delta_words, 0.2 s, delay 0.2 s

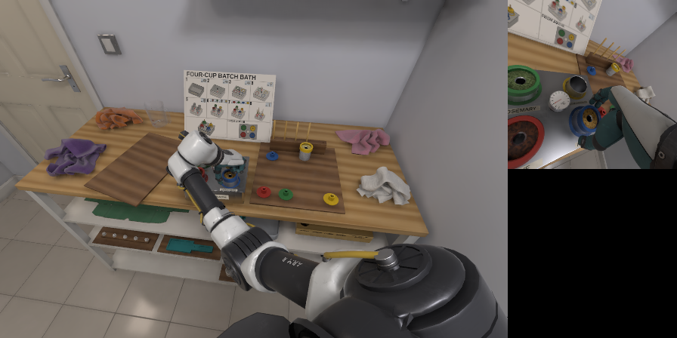R -83 583 559, 1 100 0, 71 -1 71, 67, tips 15 6 124, 24 88 125, 6 88 125, -10 40 61, -22 40 56. Base. Head -37 45. Camera 695, 0 70 71, 100 0 0

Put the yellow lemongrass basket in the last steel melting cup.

R left 1 up 41 close 1t500500500i500501500m500501500r500500503l500499503 B500500500
